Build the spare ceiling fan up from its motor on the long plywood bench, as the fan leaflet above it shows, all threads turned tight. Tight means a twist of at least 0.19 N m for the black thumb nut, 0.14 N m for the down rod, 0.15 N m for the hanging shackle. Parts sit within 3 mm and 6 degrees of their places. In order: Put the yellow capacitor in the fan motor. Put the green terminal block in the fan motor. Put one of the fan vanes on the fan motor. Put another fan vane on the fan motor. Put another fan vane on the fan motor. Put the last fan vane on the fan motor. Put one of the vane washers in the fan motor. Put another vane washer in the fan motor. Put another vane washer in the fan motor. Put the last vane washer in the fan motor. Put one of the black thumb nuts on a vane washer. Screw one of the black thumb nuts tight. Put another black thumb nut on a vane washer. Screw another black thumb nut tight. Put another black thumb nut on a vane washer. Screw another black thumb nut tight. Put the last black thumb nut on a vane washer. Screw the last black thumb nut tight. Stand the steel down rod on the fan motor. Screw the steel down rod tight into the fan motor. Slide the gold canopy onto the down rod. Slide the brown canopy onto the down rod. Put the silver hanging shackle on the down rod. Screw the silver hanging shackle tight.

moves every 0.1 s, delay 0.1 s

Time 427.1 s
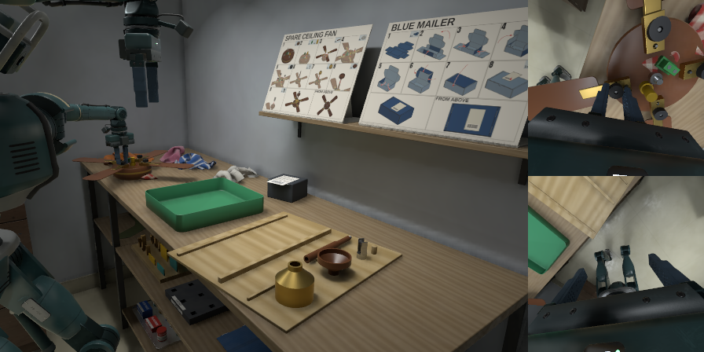C515 R442517446500600501510501401110e397474387 L342600658500600500567500575025e312537590

L500500501500528500500
L500500501500529500500
L501500501501529500500
L501500501501527500500
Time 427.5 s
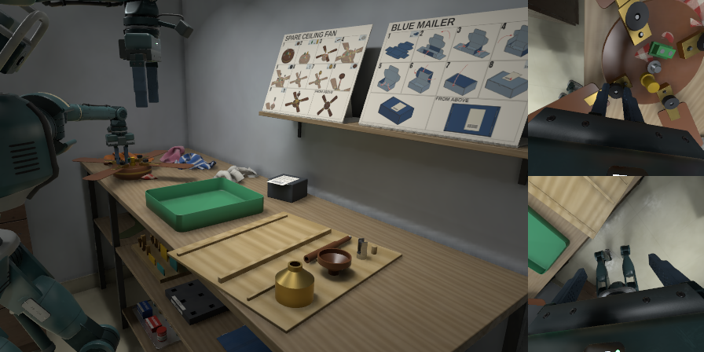C515 R442517446500600501510501401110e397474387 L342600658500600499590501544024e312537590

L501500501501518500500
hold
L501500500500503499500
hold
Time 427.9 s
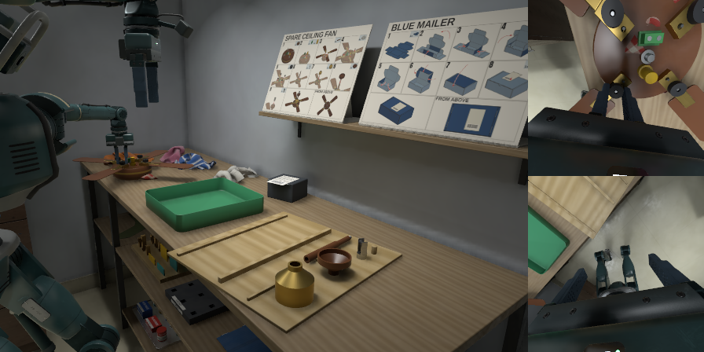C515 R442517446500600501510501401110e397474387 L342600658500600500596500527023e312537590

hold
L501500500500502499510
L501500500500502499509
L501500500500501500500
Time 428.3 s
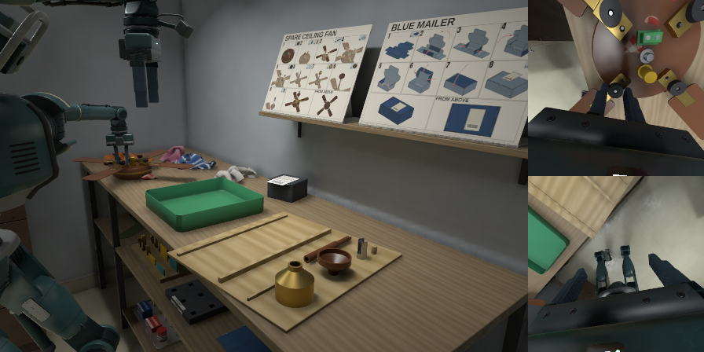C515 R442517446500600501510501401110e397474387 L342600658500600500597500526032e312537590

hold
hold
L499500500
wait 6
L500501500
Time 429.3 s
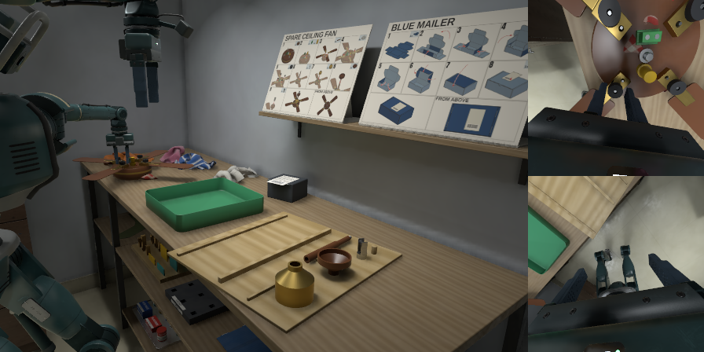C515 R442517446500600501510501401110e397474387 L342600658500600500597500525032e312537590

hold
hold
hold
L500487500
L503475498
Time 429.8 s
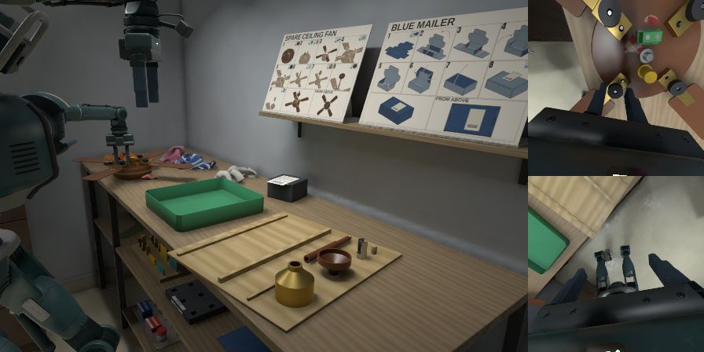C515 R442517446500600501510501401110e397474387 L342600658500600500597500525032e312537590

L516476488498502499500
L532486478495504499500e503502502
L545494470493505499500
L551498465492506498500
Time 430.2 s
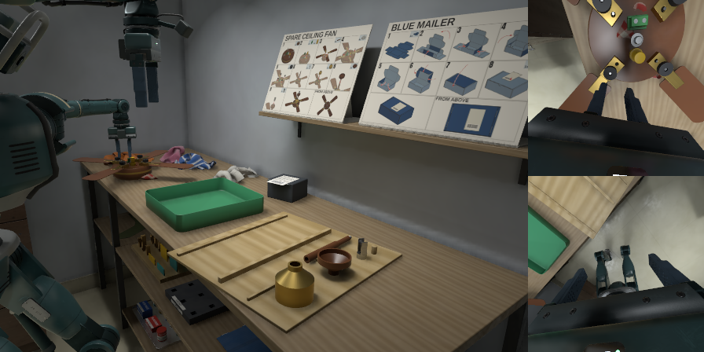C515 R442516446500600501510501401110e397473387 L351591652501600496598500522032e313536590

L552500462491507498500
L553500462491507499500
L554500463491506499500
L553500463491506499500
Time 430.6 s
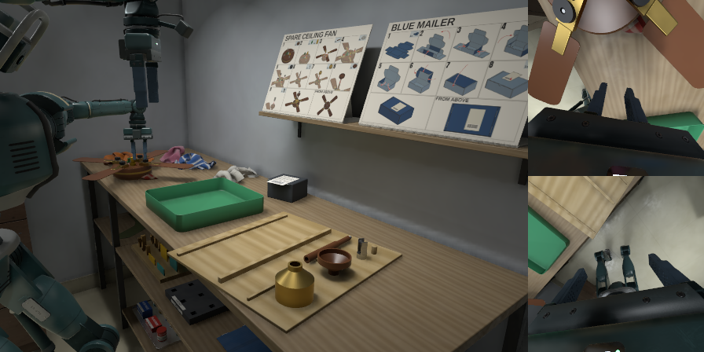C515 R442517446500600501510501401110e397473387 L374591636502599483599500512032e320536593

L553500462491506499500
L553500462491506499500
L553500462491507499500
L552499463491507500500
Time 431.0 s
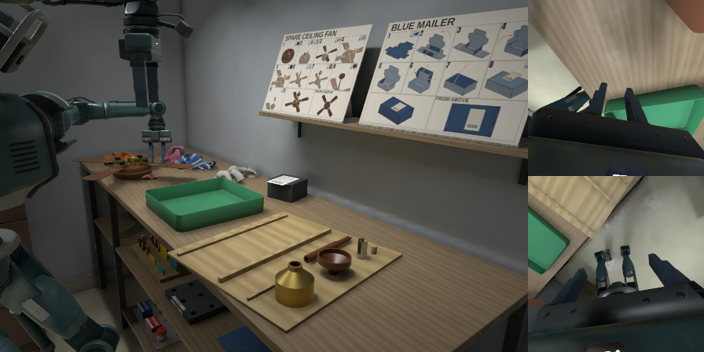C515 R442517446500600501510501401110e397473387 L396591620501596471600500503032e335537597

L552499463491506500500
L552499463491506500500
L552500463491506500500
L550499464492506500500
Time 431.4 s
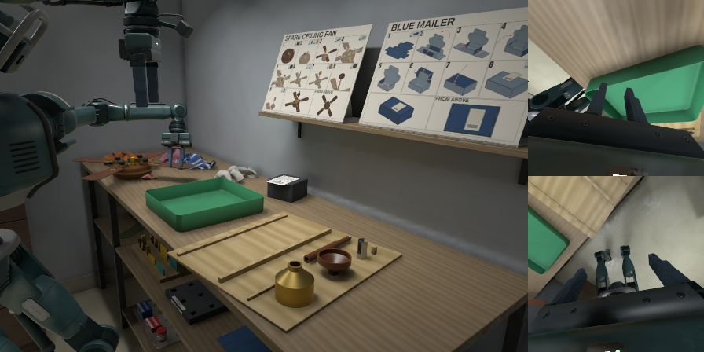C515 R442517446500600501510501401110e397473387 L418591604497591458600501494032e355538596

L542499470493505500500e542501492
L530500478495504500500e532499492
L516500488
L505500496
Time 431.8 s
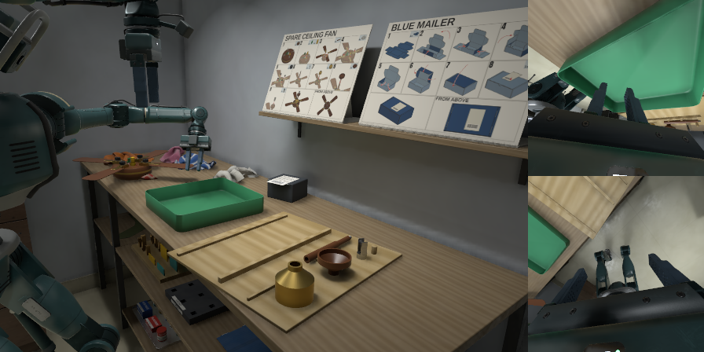C515 R442517446500600501510501401110e397473387 L434591593493587451599500487032e368538593

hold
hold
B501500499
B504498491
B511495475
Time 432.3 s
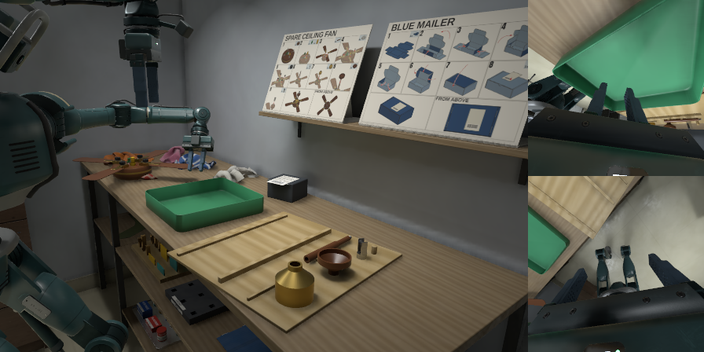C515 R442517446500600501510501401110e397473387 L435591592494587451599500487032e369538593

B518491458
B524488444
B527487436
B528486433
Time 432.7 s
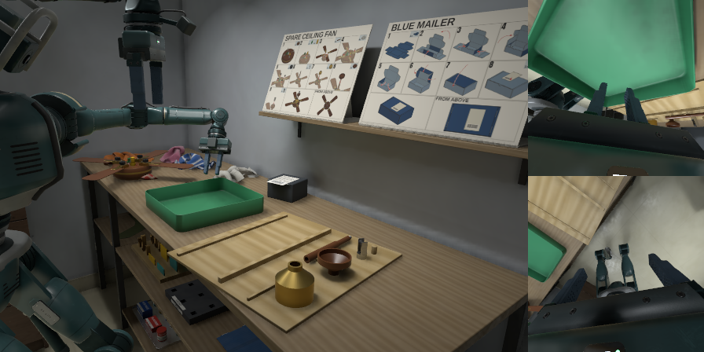C515 R447517429500600501497501400110e394473374 L460591575487587452596500474032e399538583

B527487436
B524488444
B519491457
B511495473
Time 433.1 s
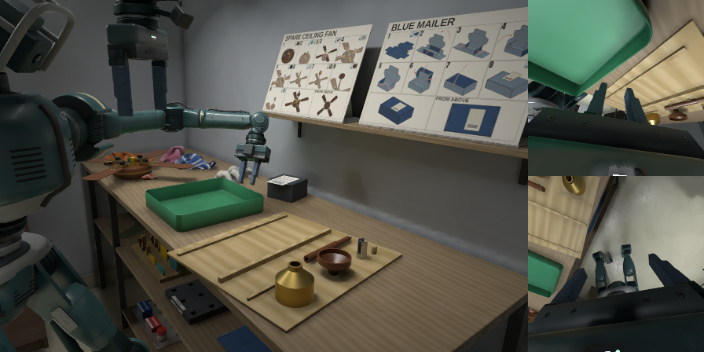C515 R451517405500600501479501402110e390473362 L490591546478587455590500457032e429538566

B505498487
B505500487
B512499473
B521498455
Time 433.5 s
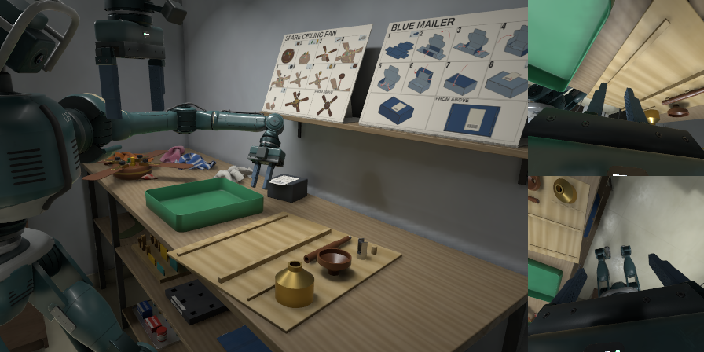C515 R451516399501600501474501404110e387473359 L497590538476587456588500452032e438538561

B528497442
B532497435
B532497433
B530497437
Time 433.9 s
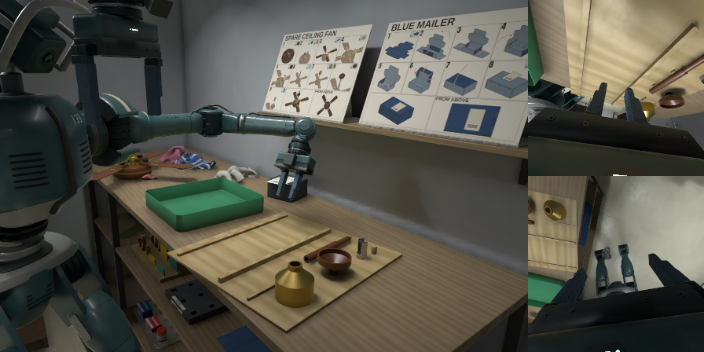C515 R452517379501600501457501410110e382473350 L522591508469587461578500438032e469538540

B525497447
B518498461
B510499478
hold
